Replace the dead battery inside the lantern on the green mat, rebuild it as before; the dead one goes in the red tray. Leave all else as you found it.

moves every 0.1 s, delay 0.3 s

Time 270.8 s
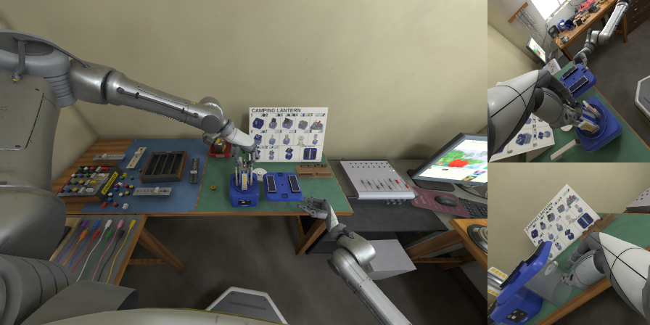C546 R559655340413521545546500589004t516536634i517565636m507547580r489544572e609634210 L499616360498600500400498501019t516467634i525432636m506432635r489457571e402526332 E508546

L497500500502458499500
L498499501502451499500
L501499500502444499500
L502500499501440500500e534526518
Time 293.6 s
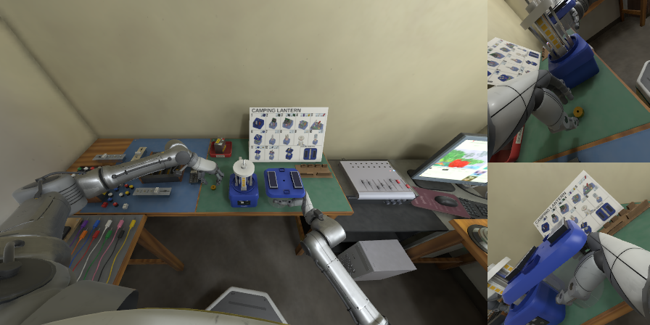C546 R537649351412521543544500590088t510499634i525603636m507604635r489604631e593644222 L460659370501600500401501488039t514477634i526422635m507422635r489456571e377592306 E508546

Rt500525500
Rt500524500r500495501
Rt500524500
Rt500524500 L501498499
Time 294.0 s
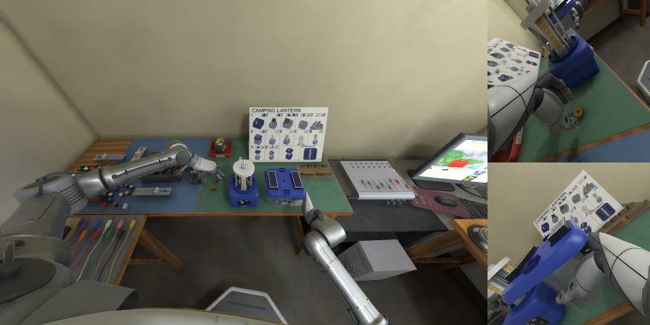C546 R538649351412521543544500590088t510499634i525603636m507604635r489604631e593644222 L460659370501600500401501488039t514477634i526422635m507422635r489456571e377593306 E508546

Rt500524501r500496500
Rt500524501 L501499499
Rt500525500
Rt500525500
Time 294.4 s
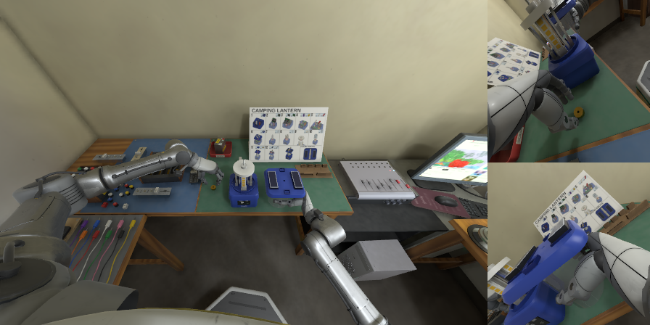C546 R538649351412521543544500590088t510499634i525603636m507604635r489604631e593644222 L460659370501600500401501488039t514477634i526422635m507422635r489456571e377592306 E508546

R500496499t500525500r500495501 L500501499
R500488499t500524500 L501507498500499501500
R500478499t500524500e507498505 L501512497
R499468499t500524500r500496500 L501514498
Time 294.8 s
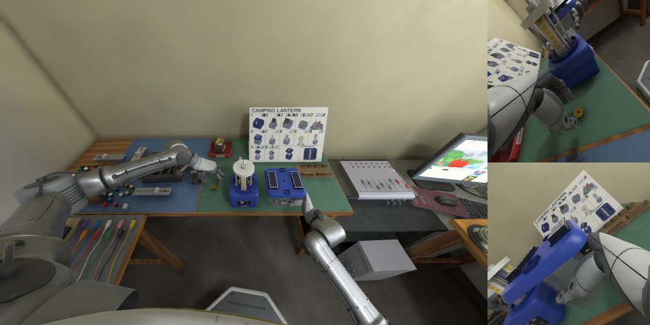C546 R538649351412521543544500590088t510499634i525603636m507604635r489604631e593644222 L460659370501600500401501488039t514477634i526422635m507422635r489456571e377593306 E508546

R497460499t500525500 L501514498
R494452500t500525500 L501513499e505504502
R491448501t500524500r500495501 L500510499t501496500i500502500m500503500
R488447502t500524500 L500505499t501492500i500506500m500506500
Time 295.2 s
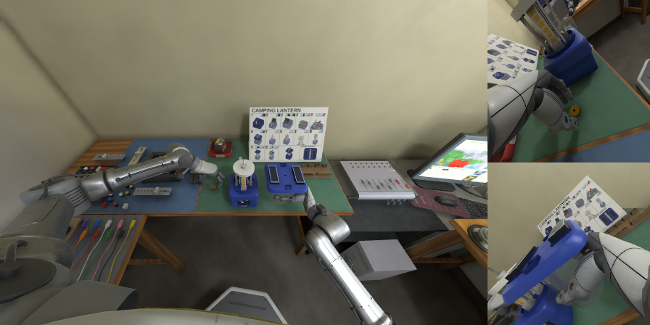C546 R537639351412521543544500590088t510499634i525603636m507604635r489604631e595643223 L460664370500600500401500487039t514477634i526422635m507422635r489456571e378595306 E508546

R485448502t500524500m499492500 Lt502490500i500509500m500509500
R482449503t500524500r501496500e495500537 Lt501495500i500510500m500505500
R478451504t500525500 L500498499t501495500i500505500m500505500
R473454505t500525501 Lt500498499i500501500m500501500
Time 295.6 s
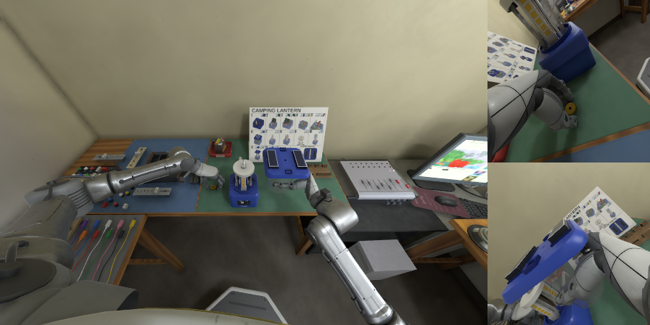C546 R533618352412522543544500590088t510499634i525603636m507604635r489604631e595643230 L460669369500600500401500487029t515472635i526426635m507426635r489456571e379596306 E508546

R469457506500500499500t500524500 Lt501490497i499503498m500504498r500500498
R465460506t500524500r500495501 Lt501485495i499506497m500506497r500500497
R462463507t500525500e471492550 Lt501485496i499507498r500500497
R459467508500500499500t500524500m500492500e480485552 Lt501486496m500506498r500500497
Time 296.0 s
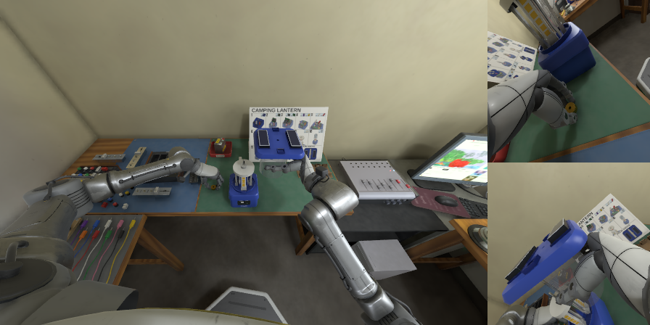C546 R523599354412522543544500590088t510499634i525603636m506604635r489604631e590643246 L460668369500600500401500487020t516468634i526431636m507431635r489456571e379596306 E508546

R460478507t500524500r500496500e488483545 L501498499t501487496i499508498r500500497
R467499506t500525500e497488525 L501495499t501487496r500500497
R477515504t500525501e498497506 L501492498t500487496r500500497
R489519501500499500500t500524500r500495501e499503493 L501487498t500487496r500499497
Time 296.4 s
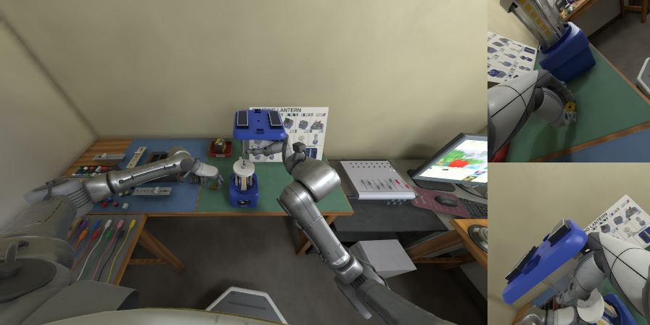C546 R506584357413523543545500589088t510499634i525603636m506604635r489604631e579640267 L461668369500600500401500487017t516465634i526431635m507432635r489456567e379596305 E508546

R497516498t500524500e499505490 L501485498t500487496r500499497
R500508498t500525500e500502494 L501484499t500487496r500499497
Rt500525500r501496500e500500499 L501484498t500487496r500499498
Rt500525500 L500482497t500487496
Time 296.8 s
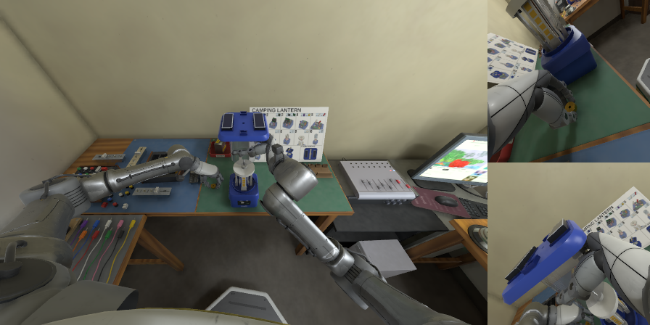C546 R498590359413524543544500590088t510499634i525603636m506604635r489604631e577638271 L461665369500600500401500487017t516465634i526432635m507432635r489456563e378595305 E508546

Rt500524500i499489501 L499478494t500487496r500498499
Rt500524500 L498470491t500487496
R502498498499501500500t500524500 L497461488t500487496
Rt500525501r500495501 L497455486t500486496m499507498
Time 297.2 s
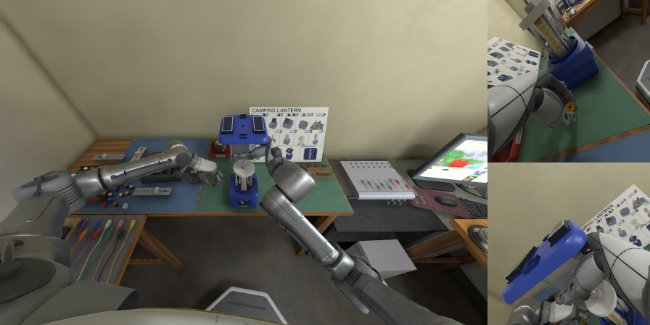C546 R497592359413524543544500590088t510499634i525603636m506604635r489604631e577639269 L460658368500600500401500487017t516465634i526432635m507432635r489454561e376592306 E508546

R501498498500500500500t500525501 L497451485t501484495i498509497m499508497
Rt500525501 L497449485t501482494i498510497m499509496
Rt500525500r500496500 L496449486t501480493i498511497m500509496
Rt500525500 L496449485t501480493m500510496
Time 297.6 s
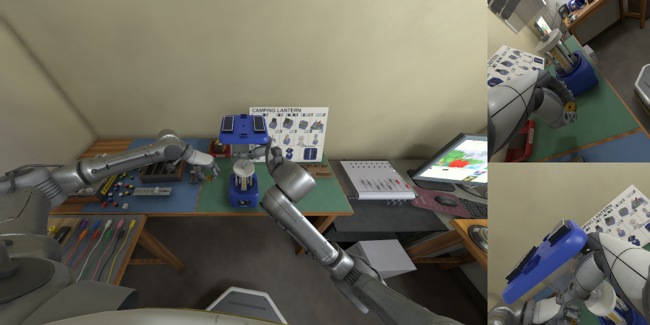C546 R498592359413524543545501589088t510499634i524603635m506603635r489604631e577639269 L459642364500600501401500487017t516465634i526432635m507432635r489453560e371584304 E508546

Rt500525500 L497451485t501480493
Rt500524500 L498454487t501480493
Rt500524500 L498462489t501480493
Rt500525500r501495501 L498471491t501480493i498511496
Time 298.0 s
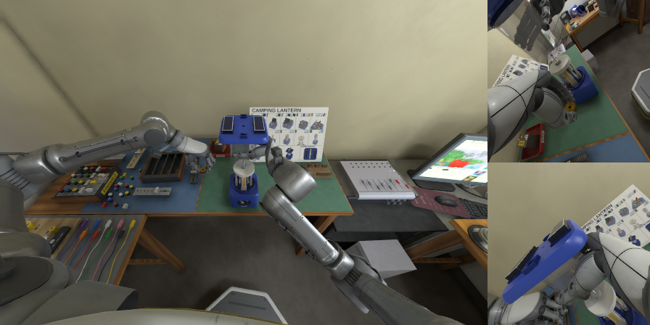C546 R498592359413524543544501590088t510499634i524603635m506604635r489604631e577639269 L457624359500600501401500487017t516465634i526432635m507432634r489453560e365572302 E508546

Rt500525500 L499481493t501480493
Rt499524500 Lt500481494i498510497m500509497
Rt499524500r500496500 L501496499t500486496i499507498m500506498
Rt499525500 Lt500486496
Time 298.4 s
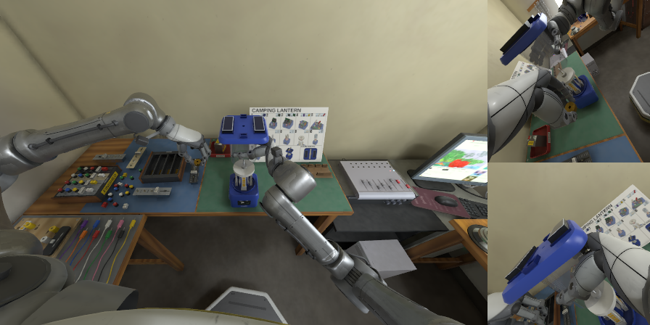C546 R498592359413524543544501590088t510499634i524603635m506603635r489604631e577639270 L456608355500600500401500487017t516465634i526432635m507433634r489453560e362562300 E508546

Rt499525500 Lt500486496i499508498
Rt499525500 Lt500486496
Rt499525500 Lt500486496
Rt499525500r501495501 Lt500486496
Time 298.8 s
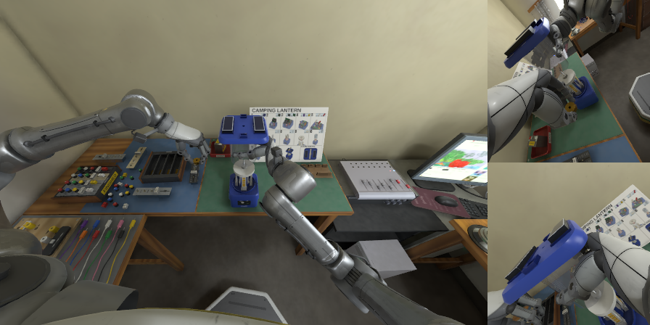C546 R498592359413524543544501590088t510499634i524603635m506603635r489604631e577639269 L456606354500600500401500487017t516466634i526432635m507432635r489453560e362561300 E508546

Rt499525500 Lt500486496
Rt499525500 Lt499486496
Rt499525500r500496500 Lt499486496
R502499498t499525500 L501499498t499486496
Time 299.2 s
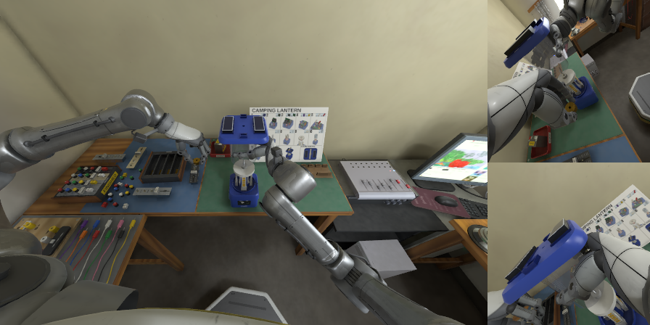C546 R498592359413524543544501590088t510499634i524603635m506603635r489604631e577639269 L456606354500600500401500487017t516466634i526432635m507432635r489453560e362561300 E508546

Rt499525500 Lt499486496
Rt499525500 Lt499486496
Rt499524500i500489501 Lt499486496
Rt499524500 L501499499t499486496
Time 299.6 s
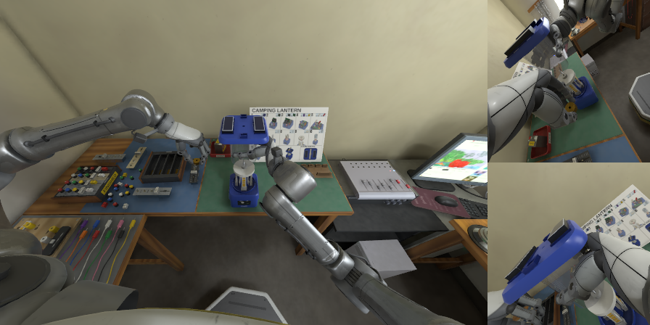C546 R498592359413524543544501590088t510499634i524603635m506603635r489604631e577639269 L456606354500600500401500487017t516466634i526432635m507432635r489453560e362561300 E508546

R501499499t499525500 Lt499486496
R501505499t499525500 Lt499486496
R502514499t499525500 Lt499486496
R502522499t499524500e504506483 Lt499486496
R502525499t499524500e504507482 Lt499486496
R502522499501500501500t499525500e502506484 Lt499486496
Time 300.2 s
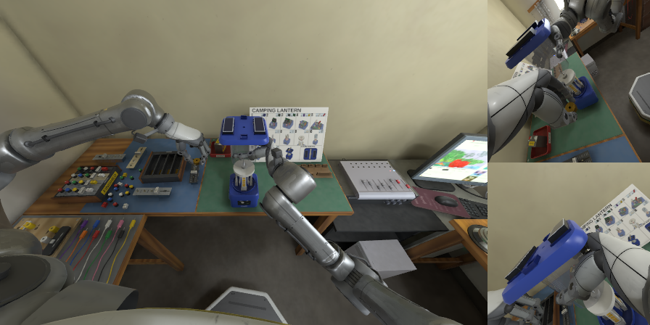C546 R498593359413524543544501590088t510499634i525603635m506603635r489604631e577640269 L456606354500600500401500487017t516466634i526432635m507432635r489453560e362561300 E508546

R501517499t499525500 Lt499486496
R501513498t499525500 Lt499486496
R501514498t499524500 Lt499486496
R501519498t498524500 Lt499486496
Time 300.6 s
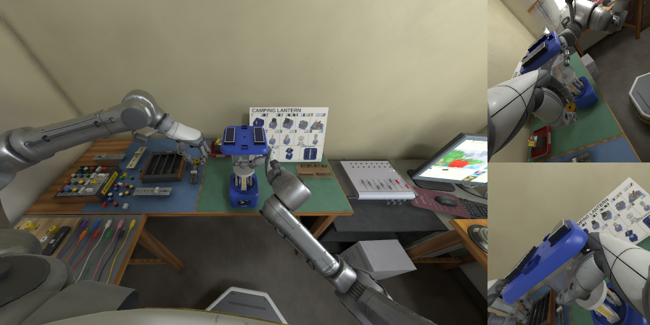C546 R498603360413523543544500590088t510499634i525603635m506603635r489604631e578642261 L456606354500600500401500487017t516466634i526432635m507432635r489453560e362561300 E508546

R501525499t498525500 Lt499486496
R502529499t498525500 Lt499486496
R502531498t498524500e499504484 Lt499486496
R501528498t498524500 Lt499486496
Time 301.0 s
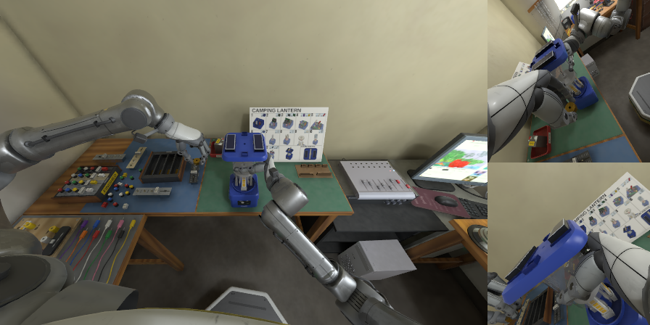C546 R498611359413523543544500590088t510499634i525603635m506603635r489604631e578644256 L456606354500600500401500487017t516466634i526432635m507432635r489453560e362561300 E508546

R501523499t498524500 Lt499486496
R501516499t498525500 Lt499486496
R501511498t498525500 Lt499486496
R501508498t498524500 Lt498486496
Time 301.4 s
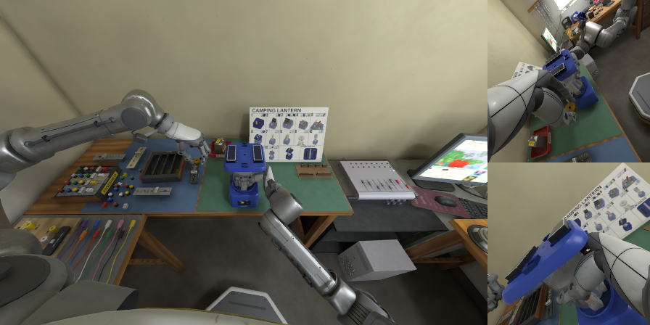C546 R498622359413523543544500590088t510499634i525603635m506603635r489604631e577647249 L456606354500600500401500487017t516466634i526432635m507432635r489453560e362561300 E508546

R501506499t498524500 Lt498486496
R501504499t498524500 Lt498486496
R501504499t498525500 Lt498486496
R501505499t498525500 Lt498486496
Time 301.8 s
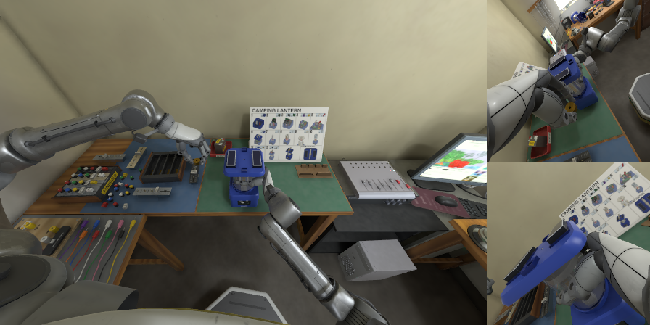C546 R498629359413523543544500590088t510499634i525603635m506603635r489604631e575648245 L456606354500600500401500487017t516466634i526432635m507432635r489453560e362561300 E508546

R501504499t498524500 Lt498486496
R501502499t498524500 Lt498486496
R501500499t498524500 Lt498486496
Rt498525500 Lt498486496
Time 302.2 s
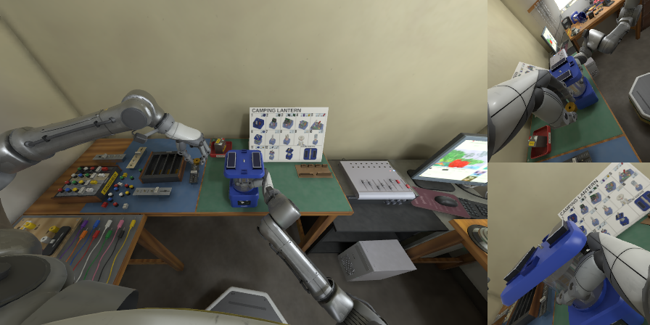C546 R498631359413523543544500590088t510499634i525603635m506603635r489604631e574648244 L456606354500600500401500487017t516466634i526432635m507432635r489453560e362561300 E508546

Rt498525500 Lt498486496
Rt498524500 Lt498486496
Rt498524500 Lt498486496
Rt498524500 L502499499t498486496
Rt498525500 L508498499t498486496
Rt498525500 L515496500t498486496
Rt498524500 L526494502t498486496
Rt498524500 L535493503t498486496e521507526
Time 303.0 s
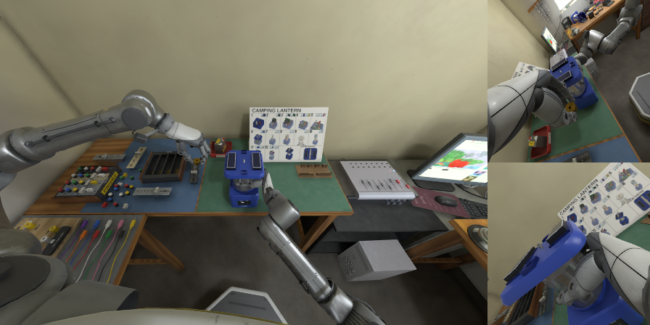C546 R498632360413523543544500590088t510499634i525603635m507603635r489604631e574648244 L456606354500600500401500487017t516466634i526432635m507432635r489453560e362561300 E508546

Rt498524500 L544492504t498486496
Rt498524500 L549490505t498485495i499508497
Rt498525500 L552489505500500499500t498485495
Rt498525500 L552490505t498482494i498509497m500507497
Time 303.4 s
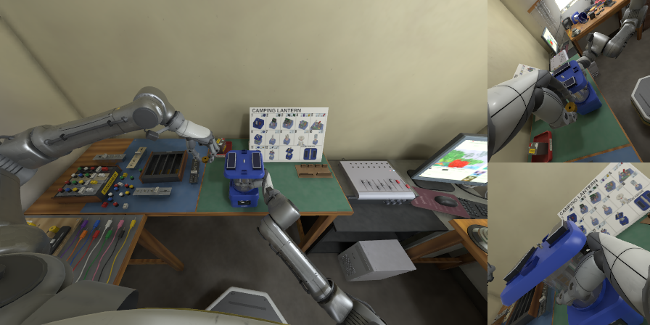C546 R499632360413523543544500590088t510499634i525603635m507603635r489604631e574648244 L466604355500600500401500487017t516466634i526432635m507432635r489453560e368564308 E508546

Rt498525500r500495501 L547494504t498480494i498510497m500508497
Rt498525500 L541499503t498479493i498511496m500509496
Rt498525500 L528507502501500499500t498480493
Rt498525500r500496500 L514513501t498480493
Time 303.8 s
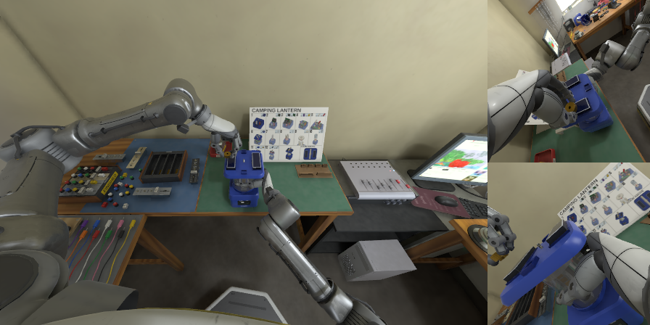C546 R498631360413523543544500590088t510499634i525603635m507603635r489604631e574648244 L486600358500600499401500487017t516466634i526433635m507432635r489453560e383567322 E508546

Rt498524500 L504511499t498481494i498510497m499508497
Rt498525500 Lt497486496i498507498m499506498
Rt498525500 Lt497486496
Rt498524500 Lt497486496
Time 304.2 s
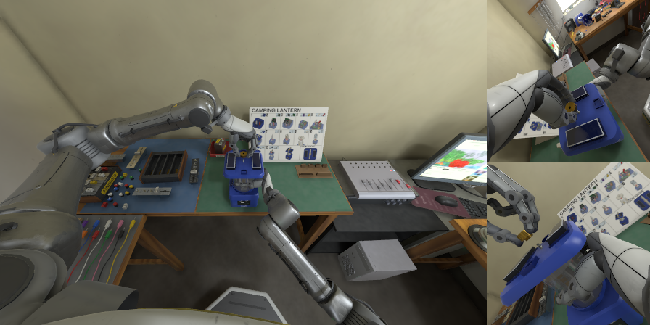C546 R498631359413523543544500590088t510499634i525603635m507603635r489604631e573648243 L498603359500600499401500487017t516466634i526433635m507433635r489453560e393571328 E508546

Rt498524500 Lt497486496
Rt498525500 Lt497486496
Rt498525500 Lt497486496
Rt498525500 Lt497486495
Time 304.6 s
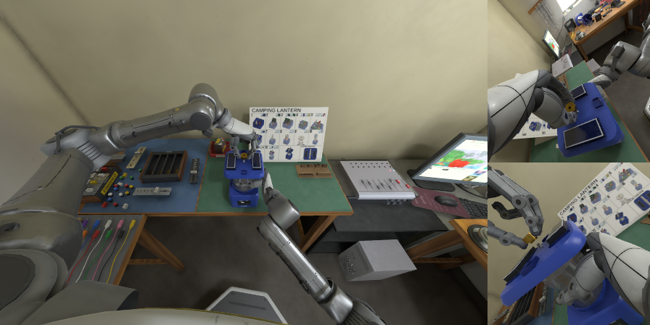C546 R498631360413523543544500590088t510499634i525603635m507603635r489604631e573648244 L498604359501600500401501487017t516466634i525432635m506433635r489453560e393572328 E508546

Rt498524500 Lt497486495
Rt498524500r501495501 L500501498t497486496
Rt498525500 L500503498t497486496
Rt498525501 L500504499t497486496
Rt498525500r500496500 L500504499t497486496m500505498
Rt498525500 L500504499t497486496
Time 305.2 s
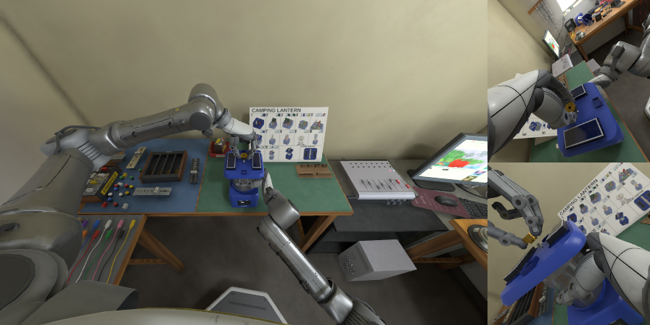C546 R498631360413523543544500590088t510499634i525603635m507603635r489604631e573648244 L498605359501600500401501487017t516466634i525432635m506433635r489453560e393572328 E508546

Rt498525500 L501504498t496486496
Rt498525500 L501505498t497485495i499508497m500506497
Rt498524500i500489502 L501504499t496485495m500506498
Rt498524500 Lt496485495
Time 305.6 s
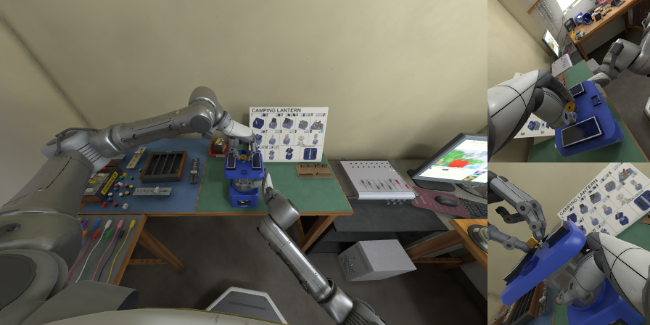C546 R498631360413523543544500590088t510499634i525603635m507603635r489604631e573648244 L498606359501600500401501487017t516466634i525432635m506433635r489453560e392573327 E508546

Rt498524500 L500500499t496484495i499509498
Rt498524500 Lt496484495
Rt498525500 Lt496484495
Rt498525500 Lt496483494i498510497m500508497
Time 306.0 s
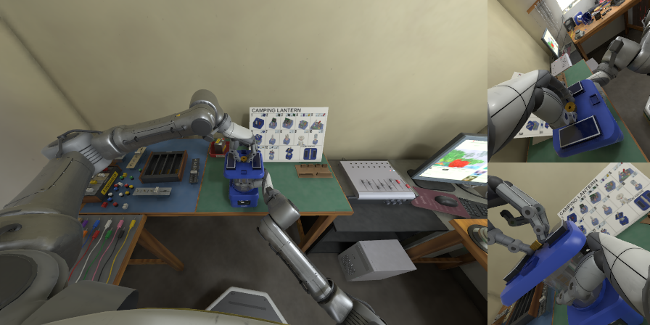C546 R498631360413523543544500590088t510499634i525603636m507603635r489604631e573648244 L498608359501600500401501487017t516466634i526432635m506433635r489453560e392574327 E508546

Rt498525500 Lt496483495
Rt498525500 L501500499500501500500t496484495i498509497m500507497
Rt499524500 L501499499500514501500t496485495
Rt499524500i499488501 L501498499500530501500t496484495
Rt499524500 L501498500500545501500t496484495
Rt499525500 L501498500500555501500t496484495m500506498
Rt499525500i499489501r500495501 L502498499500560500500t496485495
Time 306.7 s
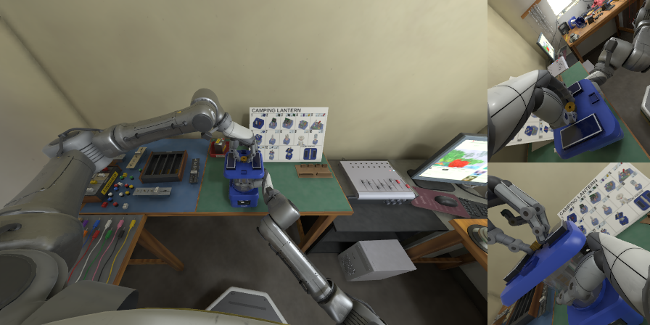C546 R498632360413523543544500590088t510499634i525603636m507603635r489604631e573648244 L498608359500600500400500500017t516466634i526432635m507433635r489453560e393573328 E508546

Rt499525500 L502498499500561500500t496485495
Rt499525500 L502498499500561501500t496485495
Rt499525500r500496500 L502498499500561501500t496485495e555468519
Rt499525500 L502498499500556501500t496485495e548451516
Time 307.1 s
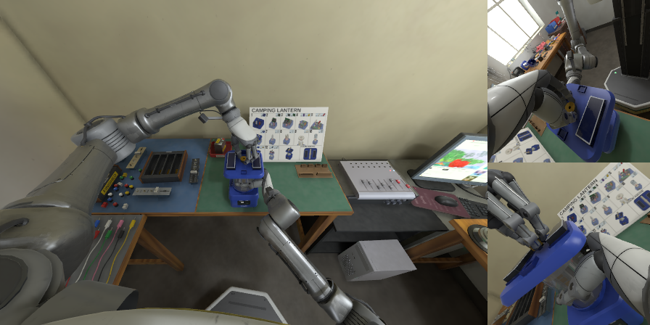C546 R498631360413523543544500590088t510499634i525603636m507603635r489604631e573648243 L498608359501600500429500571017t516466634i526432635m507432635r489453560e407570335 E508546

Rt499525500 L502498499500548502500t496487496i499507498m500505498e540447511
Rt499525500 L501497499500531502500t498495498i499503499m500502499e529464506
Rt499525500 L501496499500514501500t500501500i499500500m499500500e516479502
Rt499525500 L500496499i500499500m500499500e506489500
